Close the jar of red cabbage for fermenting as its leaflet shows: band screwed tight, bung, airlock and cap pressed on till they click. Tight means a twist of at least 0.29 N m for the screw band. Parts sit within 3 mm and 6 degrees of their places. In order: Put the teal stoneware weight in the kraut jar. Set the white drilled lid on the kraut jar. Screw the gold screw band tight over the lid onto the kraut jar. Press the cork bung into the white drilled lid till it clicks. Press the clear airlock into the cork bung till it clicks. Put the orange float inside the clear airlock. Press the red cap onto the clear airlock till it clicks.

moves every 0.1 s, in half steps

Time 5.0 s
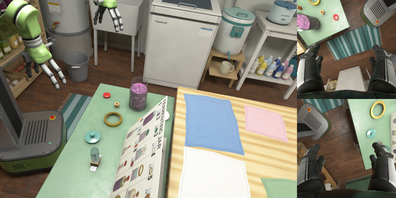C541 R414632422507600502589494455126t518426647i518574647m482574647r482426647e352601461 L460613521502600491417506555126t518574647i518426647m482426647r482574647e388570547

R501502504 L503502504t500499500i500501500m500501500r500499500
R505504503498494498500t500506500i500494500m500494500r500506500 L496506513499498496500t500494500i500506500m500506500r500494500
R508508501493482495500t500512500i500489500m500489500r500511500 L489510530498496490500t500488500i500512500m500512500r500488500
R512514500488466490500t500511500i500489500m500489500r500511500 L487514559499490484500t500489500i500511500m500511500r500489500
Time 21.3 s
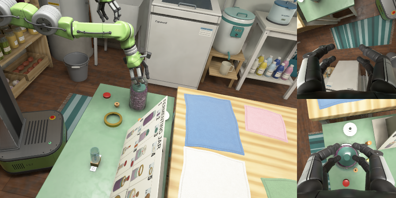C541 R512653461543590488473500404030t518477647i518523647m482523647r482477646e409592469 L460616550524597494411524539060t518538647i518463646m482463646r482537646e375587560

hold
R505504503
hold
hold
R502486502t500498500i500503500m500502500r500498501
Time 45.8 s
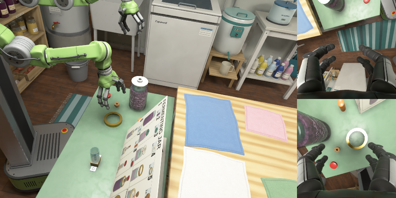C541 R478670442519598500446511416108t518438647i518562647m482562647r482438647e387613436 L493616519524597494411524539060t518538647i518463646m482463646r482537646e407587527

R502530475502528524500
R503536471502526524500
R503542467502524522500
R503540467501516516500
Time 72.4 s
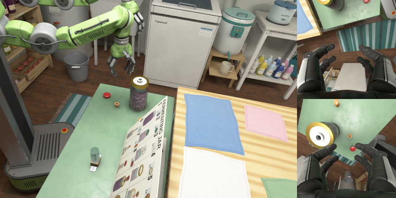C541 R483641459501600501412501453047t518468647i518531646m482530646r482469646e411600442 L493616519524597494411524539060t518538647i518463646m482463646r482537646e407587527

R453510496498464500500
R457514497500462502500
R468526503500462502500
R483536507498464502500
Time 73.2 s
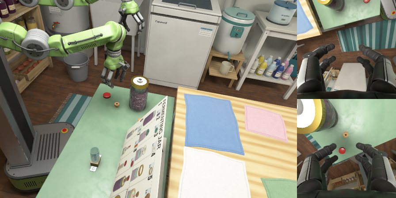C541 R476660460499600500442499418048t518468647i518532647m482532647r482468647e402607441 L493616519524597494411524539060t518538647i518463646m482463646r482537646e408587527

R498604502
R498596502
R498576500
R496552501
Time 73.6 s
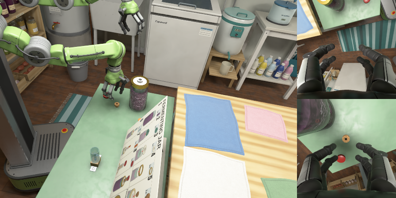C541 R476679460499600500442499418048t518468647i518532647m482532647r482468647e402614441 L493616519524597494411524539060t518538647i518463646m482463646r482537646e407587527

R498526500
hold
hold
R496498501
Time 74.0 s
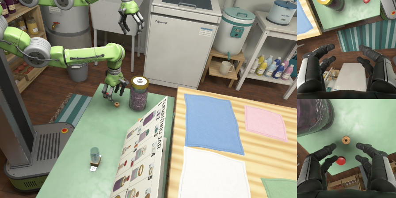C541 R476681460500600500442500418048t518468647i518532647m482532647r482468647e401615441 L493616519524597494411524539060t518538647i518463646m482463646r482537646e407587527

hold
hold
hold
R498514500t500506500i500495500m500495500r500505500
R500530500
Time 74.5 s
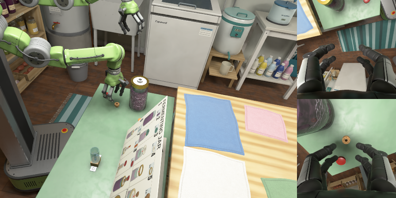C541 R476682460500600500442500418046t518469647i518531647m482531647r482469647e401616441 L493616519524597494411524539060t518538647i518463646m482463646r482537646e408587527

R500542500i500495500m500495500r500505500
R500544500t500504499i500494499m500495499r500506499
R498538498t500510497i500487497m500487497r500513497
R498526500t501500500i500499500m500499500r500501500
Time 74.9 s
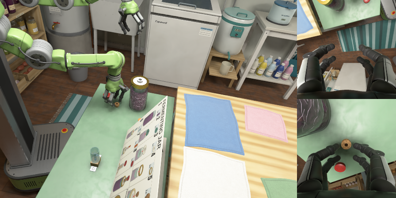C541 R477690460499600500442499418033t518475646i518525646m482525646r482475646e402618441 L493616519524597494411524539060t518538647i518463646m482463646r482537646e408587527

R496512501t500497501i500504501m500503501r500496501
R496502501
hold
Ri500501500r500499500
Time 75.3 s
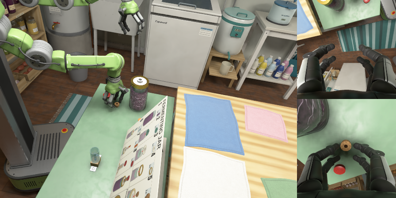C541 R476693460500600500442500418035t518475647i518526646m482525646r482474646e402618441 L493616519524597494411524539060t518538647i518463646m482463646r482537646e407587527

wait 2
Rt500505500i500495500m500496500r500505500
hold
Rt500505500i500495500m500495500
Rt500505500i500495500m500495500r500505500
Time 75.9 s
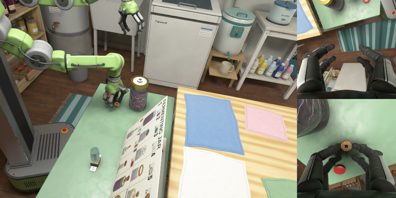C541 R476693460500600500442500418025t518480647i518521646m482521646r482479646e402618441 L493616519524597494411524539060t518538647i518463646m482463646r482537646e408587527

Rt500505500i500495500m500495500r500505500
Rt500501500i500499500m500495500
Rm500495500r500505500
Ri500500499m500495500r500505500
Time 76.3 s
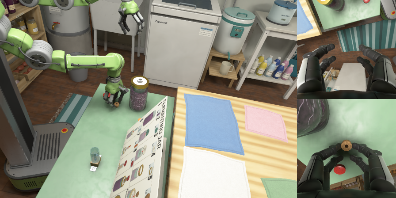C541 R476693460500600500442500418023t518481647i518520647m482515646r482484646e402618441 L493616519524597494411524539060t518538647i518463646m482463646r482537646e407587527

Rm500495500r500505500
Rm500495500r500505500
Rm500495500r500505500
Ri500501500m500495500r500505500
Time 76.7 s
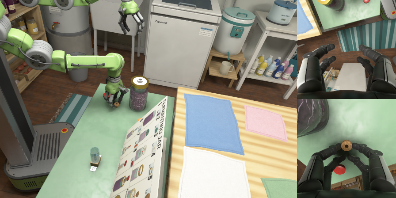C541 R476693460500600500442500418024t518481647i518521646m482509647r482490647e402618441 L493616519524597494411524539060t518538647i518463646m482463646r482537646e408587527

Rm500495500r500505500
Rm500496500r500505500
Rt500510497i500487497m500489495r500511495
Rt500519492i500475490m500478487r500522487
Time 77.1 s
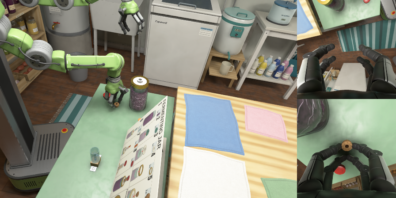C541 R476693460500600500442500418020t518483647i518520646m482506646r482494646e402618441 L493616519524597494411524539060t518538647i518463646m482463646r482537646e407587527

Rt500524489i500467484m500470480r500530480
hold
hold
hold
R498478500
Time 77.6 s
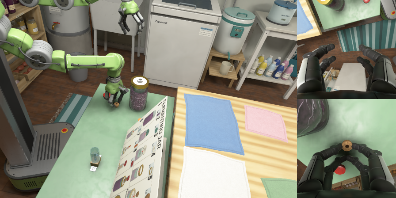C541 R476693460500600500442500418019t518485646i518519646m482505646r482495646e402618441 L493616519524597494411524539060t518538647i518463646m482463646r482537646e407587527

R498454500
R498428500
R498410500
R498398500500500500500
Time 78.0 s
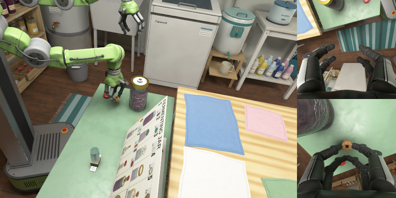C541 R476679460501600500442500418019t518485646i518519646m482505646r482495646e401615441 L493616519524597494411524539060t518538647i518463646m482463646r482537646e407587527

R498394500
R500392500
R504392501
R517398505498504502500
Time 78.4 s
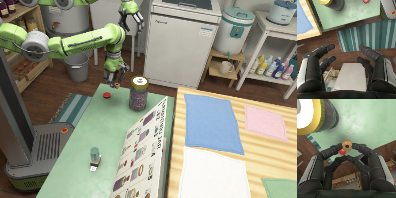C541 R477657460501600500442501418019t518485646i518519646m482505646r482495646e402608441 L493616519524597494411524539060t518538647i518463646m482463646r482537646e408587527

R538406510500510502500
R565432516500514502500
R586462518498516502500
R594486519498516500500
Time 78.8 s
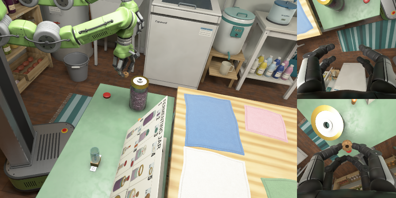C541 R487643462500600500436500423019t518485646i518519646m482505646r482495646e417598445 L493616519524597494411524539060t518538647i518463646m482463646r482537646e408587527

R590498518500514498500
R565508514502510498500
R536510508502506498500
R512508502
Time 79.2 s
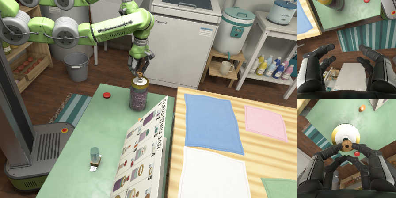C541 R504644466499600500429499429019t518485646i518519646m482505646r482495646e430594448 L494617519524597494411524539060t518538647i518463646m482463646r482537646e407587527

hold
hold
hold
R500500500500500498500
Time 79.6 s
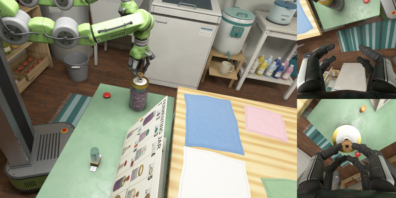C541 R505644466500600500429500429019t518485646i518519646m482505646r482495646e431594448 L493616519524597494411524539060t518538647i518463646m482463646r482537646e407587527

hold
hold
hold
hold
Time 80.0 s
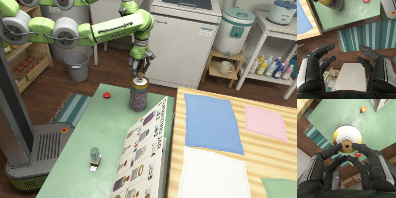C541 R505644466500600500429500429019t518485646i518519646m482505646r482495646e430595448 L493616519524597494411524539060t518538647i518463646m482463646r482537646e407587527

hold
hold
hold
R496506501
R496516501
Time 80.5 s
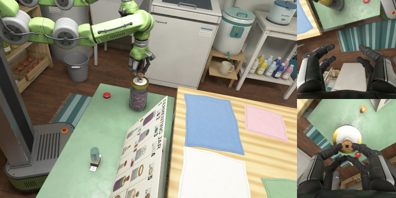C541 R505645466500600500429500429019t518485646i518519646m482505646r482495646e430595448 L493616519524597494411524539060t518538647i518463646m482463646r482537646e407587527

R496520501
R498516500
R498508498
hold
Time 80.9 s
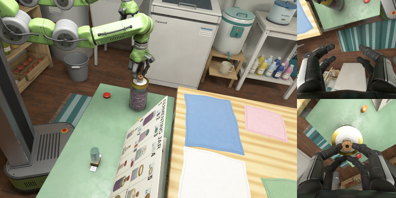C541 R505648466501600500429500429018t518485646i518519646m482505646r482495646e430596448 L493616519524597494411524539060t518538647i518463646m482463646r482537646e407587527

R496504501
hold
R496502501500504500500
R498504502500518500500
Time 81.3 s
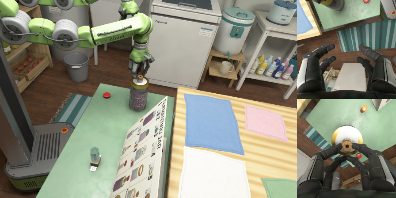C541 R505648466501600500427501431018t518485646i518520646m482505646r482495646e430597448 L493616519524597494411524539060t518538647i518463646m482463646r482537646e407587527

R501506504500530502500
R501508504500538502500
R501508504500540502500
R501506504500540500500
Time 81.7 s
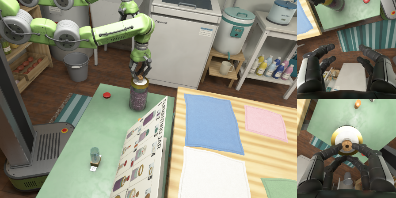C541 R506649466500600500412500453018t518485646i518519646m482505646r482495646e431597448 L493616519524597494411524539060t518538647i518463646m482463646r482537646e407587527

R501506504500540500500
R502500502500540500500
R500500500500540500500
R500502500500540500500
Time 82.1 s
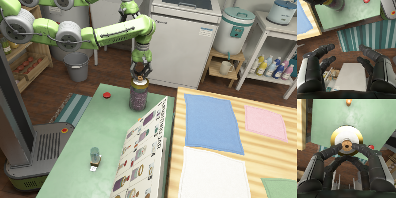C541 R507650467500600500402500481018t518484646i518519646m482505646r482495646e432598449 L493616519524597494411524539060t518538647i518463646m482463646r482537646e407587527

R500506500500540500500
R500508500500540500500
R500508498500540500500
R500508498500540500500
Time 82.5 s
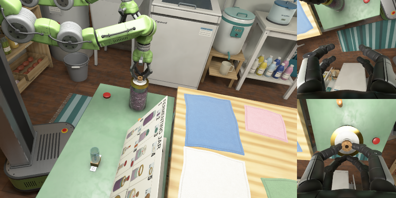C541 R509650467501600499400501510018t518484646i518519645m482505646r482495646e433599449 L493616519524597494411524539060t518538647i518463646m482463646r482537646e407587527

R500510498502540502500
R500510498502540502500
R499508496500540502500
R499508496500540500500
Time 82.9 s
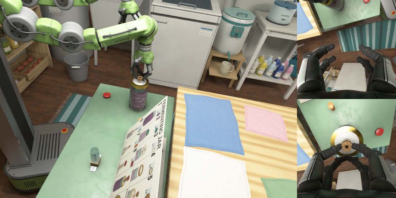C541 R510650466500600499407501538018t517484646i518518645m482505646r482495646e435599449 L493616519524597494411524539060t518538647i518463646m482463646r482537646e407587527

R499510496500540500500
R499510496500540500500
R499510496502542502500
R499508494502542500500
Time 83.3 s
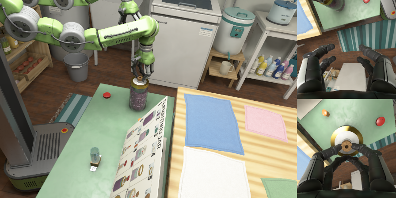C541 R511650465500600500422500563018t517484646i518518645m482505646r482495646e436599449 L493616519524597494411524539060t518538647i518463646m482463646r482537646e407587527

R497508494500538500500
R497508496500524500500
hold
hold
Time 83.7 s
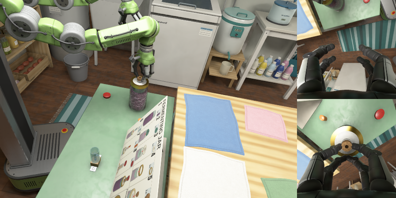C541 R511650465500600499432501573018t518484646i518518645m482505646r482495646e436599448 L493616519524597494411524539060t518538647i518463646m482463646r482537646e407587527

Ri499470486
R494508499500498500500
R492508501500484500500
R492508503500470502500
R490508504500462502500
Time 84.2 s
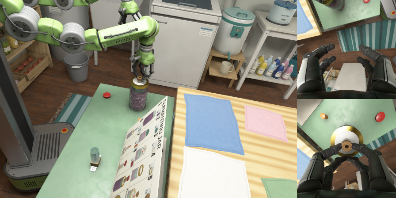C541 R511650465500600499425501566018t518484646i518519645m482505646r482495646e436599449 L493616519524597494411524539060t518538647i518463646m482463646r482537646e407587527

R490508504502460500500
R490506504502460500500
R490506502500460500500
R490508502500460500500
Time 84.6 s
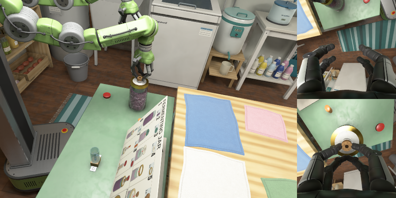C541 R510650466500600500410501543018t518484646i518519645m482505646r482495646e435599449 L493616519524597494411524539060t518538647i518463646m482463646r482537646e407587527

R490508502500460500500
R488508500500460500500
R490508500500464500500
R492506501500476502500
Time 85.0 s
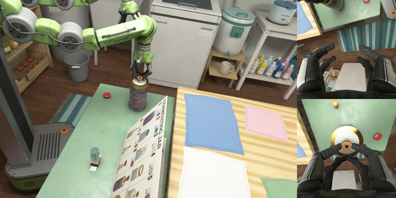C541 R509650467501600500401501517018t519484646i518519645m482505646r482495646e434599449 L493616519524597494411524539060t518538647i518463646m482463646r482537646e407587527

R494506499
hold
hold
R494502499500486500500
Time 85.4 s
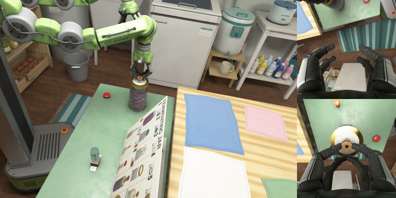C541 R509650467500600499401500513018t519484646i518518645m482505646r482495646e434599449 L493616519524597494411524539060t518538647i518463646m482463646r482537646e407587527

R492498501500472500500
R492496501502468500500
R492498499502466500500
R492498499500466500500
